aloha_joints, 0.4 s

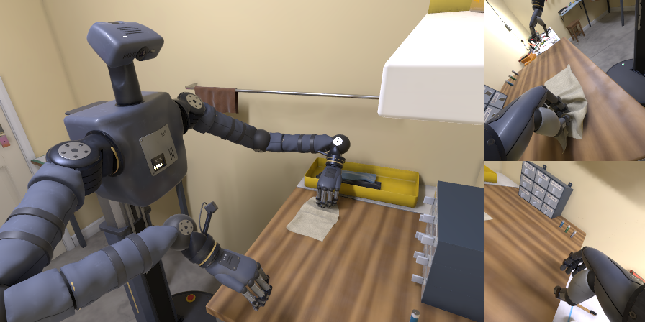R joints 66 64 -88 134 26 -63 84, 462 -179 215, 13 17 -98, 99 4 13, 34, tips 15 23 124, 21 71 125, 4 71 125, -12 72 121, -28 74 109. L joints 43 39 -29 65 88 -98 -84, 534 306 150, -7 -5 -100, 7 100 -6, 0, tips 15 -43 122, 20 -56 126, 4 -56 124, -13 -51 122, -27 -53 109. Torso joints 757. Base. Camera 670 -590 768, -40 81 -44, 91 41 -8
[0.751, 0.687, -0.504, 1.138, 1.543, -1.703, -1.458, 0.00, 0.015, -0.043, 0.122, 0.020, -0.056, 0.126, 0.004, -0.056, 0.124, -0.013, -0.051, 0.122, -0.027, -0.053, 0.109, 1.157, 1.122, -1.538, 2.342, 0.454, -1.100, 1.472, 0.35, 0.015, 0.023, 0.124, 0.021, 0.071, 0.125, 0.004, 0.071, 0.125, -0.012, 0.072, 0.121, -0.028, 0.074, 0.109, 0.757, 0.000, 0.000, 0.000]

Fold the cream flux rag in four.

[0.754, 0.688, -0.505, 1.145, 1.541, -1.705, -1.449, 0.00, 0.018, -0.064, 0.112, 0.020, -0.038, 0.119, 0.005, -0.050, 0.122, -0.013, -0.050, 0.122, -0.027, -0.052, 0.109, 1.157, 1.122, -1.538, 2.342, 0.455, -1.101, 1.472, 0.35, 0.015, 0.023, 0.124, 0.021, 0.071, 0.125, 0.004, 0.071, 0.125, -0.012, 0.072, 0.121, -0.028, 0.074, 0.109, 0.757, 0.000, 0.000, 0.000]
